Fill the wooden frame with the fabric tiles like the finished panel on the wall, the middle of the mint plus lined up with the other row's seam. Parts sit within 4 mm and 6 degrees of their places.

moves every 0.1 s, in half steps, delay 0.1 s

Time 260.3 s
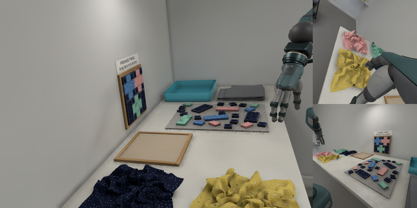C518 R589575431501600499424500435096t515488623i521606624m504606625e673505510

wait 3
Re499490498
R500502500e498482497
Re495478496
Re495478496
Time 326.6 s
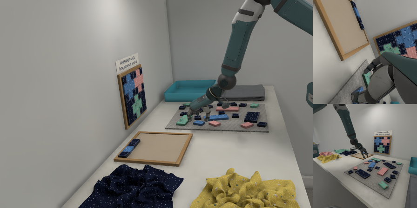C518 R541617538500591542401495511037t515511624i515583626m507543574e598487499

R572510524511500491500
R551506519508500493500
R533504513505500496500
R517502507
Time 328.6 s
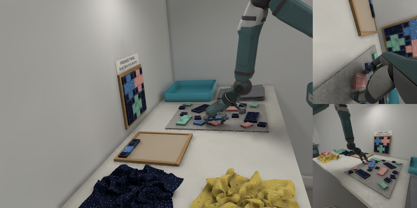C518 R556625543506588548401500511024t515519624i515574626m507543574e598491505

Rt501501500i501497500
Rt501503499i501494499m500500498
Rm500500497
Rt500502500i500498500m500500499
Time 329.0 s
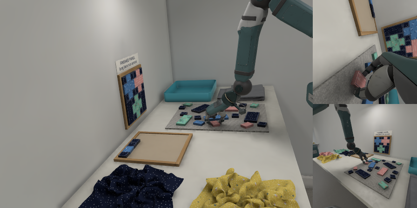C518 R556625543506588548401500511019t515522624i516570625m507543572e598491505

Rt499500500i499502500m500500502
Rt500498500i500504500m500500502
Rt500496500i500505500
Rt500496500i500504500
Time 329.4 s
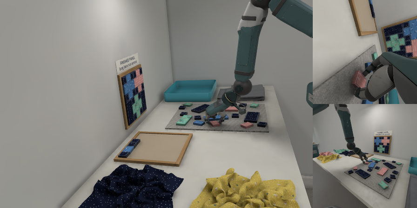C518 R556625543506588548401500511023t515520624i515574626m507543574e598491505

Rt500498500i500504500
Rt500499500i500502500
Rt500499500
Ri500499500
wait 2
R500500500503498500500
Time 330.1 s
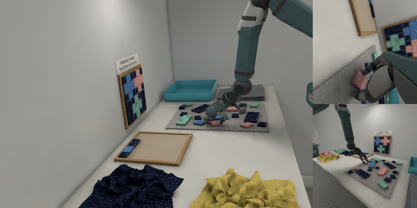C518 R556625543506588548401500511027t515518624i515576626m507543574e598491505

R502500499506496500500
R502502499510492499500
R502502496513490499500
R502502496513490499500
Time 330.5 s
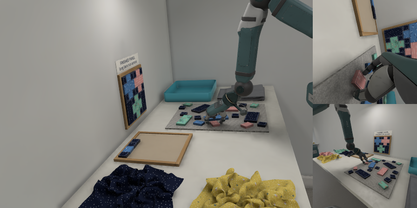C518 R556625543503584554400500506027t515518624i515576626m507543574e597492505

R503502497510492499500
R502502499507494499500
R500500500506496500500
hold
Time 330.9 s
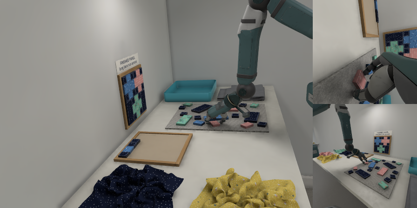C518 R557625543501581559400500502027t515518624i515576626m507543574e596493506

hold
R500500500
Rt500505500i500494500
hold
Ri500494500
Rt500504500i500494500
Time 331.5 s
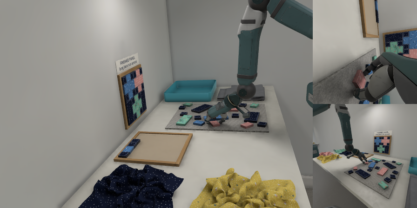C518 R557625543501581559400500501021t515521624i515571626m507543574e596493506

Ri500494500
Rt500501500i500497499
R500494500m500500499
R500484500
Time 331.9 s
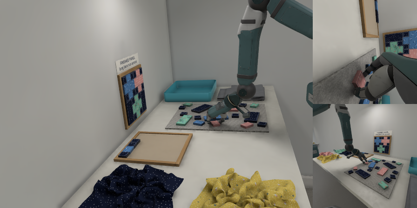C518 R557625543501581559400500501019t515522625i515569626m507543574e597493506

R492470499497500500500i500499500m500500498
R478458496494500500500
R451458493489500499500
R420470488482500500500t500503500i500497500
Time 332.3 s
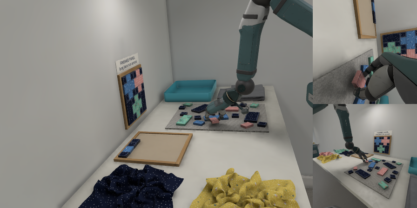C518 R553618542501582557400500501020t515521624i515569626m507543572e600487501

R396482485477502501500
R386490483474506501500
R385494481474508501500
R384494480474510501500
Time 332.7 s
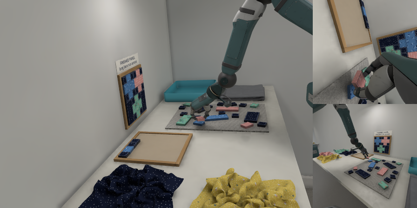C518 R533615539502590543400500505019t515522625i515569626m507543572e595489497

R382494478474514504500
R384494480474516504500
R384496480476518506500
R384496480476520506500
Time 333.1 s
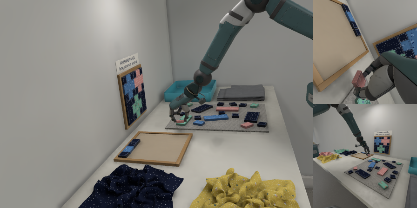C518 R509614535504597525401501515019t515522625i515569626m507543572e586497495

R384496480476522506500
R385496481477522507500
R393502482478522509500
R407514486481522509500
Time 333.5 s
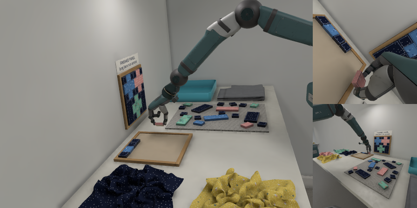C518 R485614531503600507405501530019t515522625i515569626m507543572e577512494

R433526490487516509500
R463538495494508505500
R485538492498502504500
R491534487
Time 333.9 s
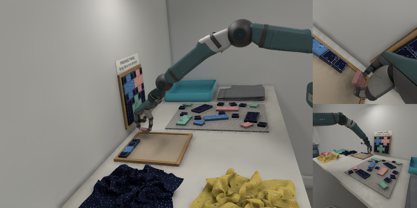C518 R473620529500600498408501539019t515522625i515569626m507543572e573524493

R492526485498500501500
R496518490498500501500
R499510496
hold
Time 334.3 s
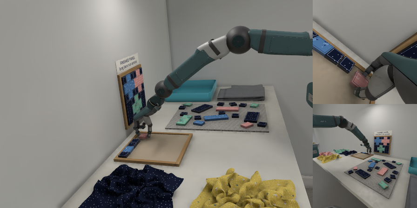C518 R472625526499600497408500539019t515522625i515569626m507543572e572527493

hold
hold
hold
R500500500502498499500
R499498498503496500500
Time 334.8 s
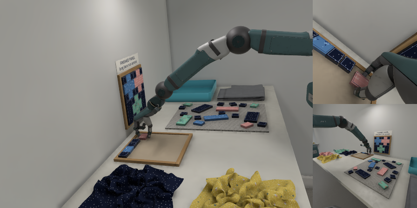C518 R472625526499600498408500538019t515522625i515569626m507543572e572527493

R496496493503496500500
R494496487500496500500
R494498487
R494500490
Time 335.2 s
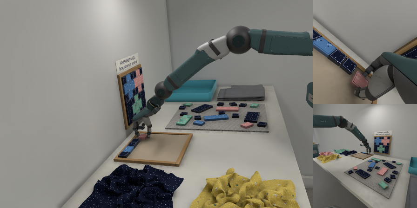C518 R471624524499600499407499536019t515522625i515569626m507543572e571527492

R498502494
Rt500501499
R502502499t500501500i500499500
Rt500499500i500501500
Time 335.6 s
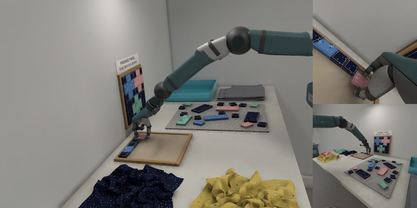C518 R471625523499600499407499536019t515522624i515569626m507543572e571527491

Rt500497500i500504500
Rt500495500i500506500
Rt500495500i500507500m500500501
Rt500499500i500504500m500500502
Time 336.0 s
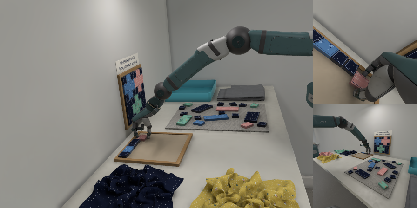C518 R471625523499600499407500536026t515517625i515575626m507543572e571527491

hold
Ri500499500
Ri500499499
Rm499501501
R500498500502500506500
R502496499505500514500
R504492499508500525500
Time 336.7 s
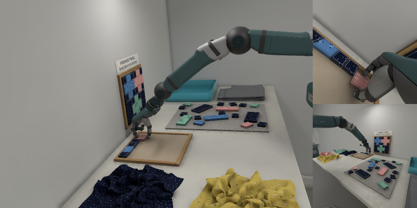C518 R471625523496600500407497536026t515518625i515575625m506544574e572525491

R509490498511500528500
R507490499511500528500
R504494499508500525500
R498498501505500514500
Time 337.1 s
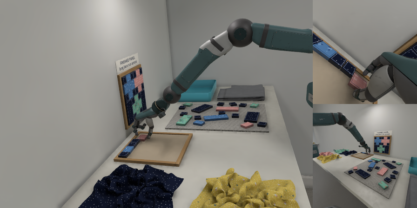C518 R471622523477597507409476535026t515518625i515575625m506544574e573520491

R491500502
R486500505
R486500505
R487500503
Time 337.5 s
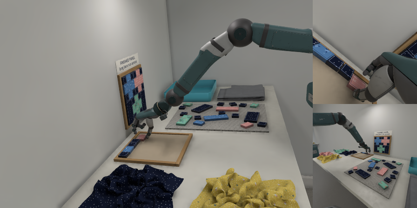C518 R469622524473596508410472535026t515518625i515575625m506544574e572522491

R487498503
R490500504
R493500504
R494500502
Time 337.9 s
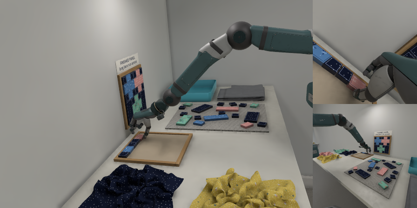C518 R467622525474596508410473535026t515518625i515575625m506544574e572524491

hold
hold
hold
R504490499
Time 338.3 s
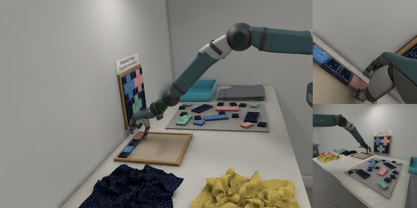C518 R466622525473596508410472535026t515518625i515575625m506544574e572524491

R510482499
R518476511502500499500
R527476527502502496500t500499500i500501500
R542480548503504492500
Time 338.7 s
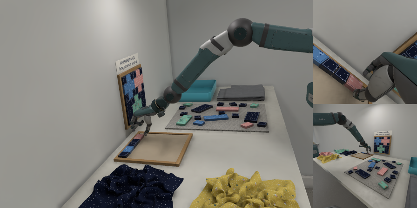C518 R470618527475596509410473535027t515518625i515576625m506544574e574519492

R558488566505504488500
R570496580508504485500
R575498586508504485500
R577500587508504485500
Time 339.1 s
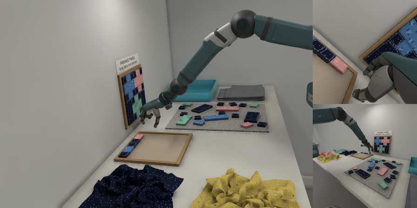C518 R483617542484598514409480537028t515517625i515576625m506544574e579513498

R578500589507504483500
R578500589507504483500
R578500589508504485500
R579502587508502485500
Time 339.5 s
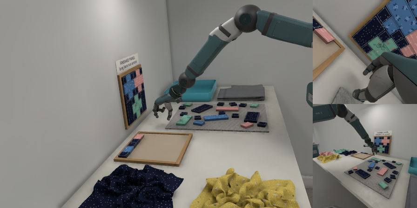C518 R500617560495598520409488538028t515517625i515576625m506544574e585509506

R577502587507502483500
R575504586507502483500
R571506581507500486500
R561506569506500489500
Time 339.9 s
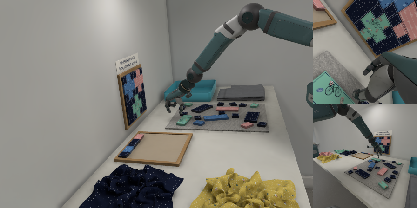C518 R515618577506597525408496539028t515517625i515576625m506544574e591509513

R549506556505500490500
R534506539503500492500
R524504527
R512502514
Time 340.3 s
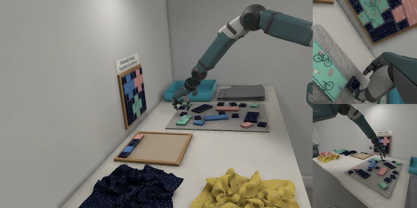C518 R523619586511596527408500539028t515517625i515576625m506544574e593510517

hold
hold
hold
R500508497500498500500
R500514497
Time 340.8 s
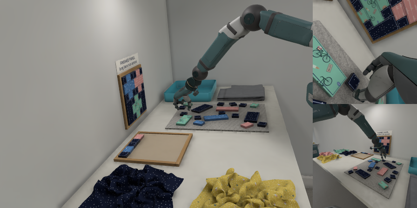C518 R524619587511596527408500539028t515517625i515576625m506544574e594511518

R500522497
R499524498500500500500
R499522498
R500516500
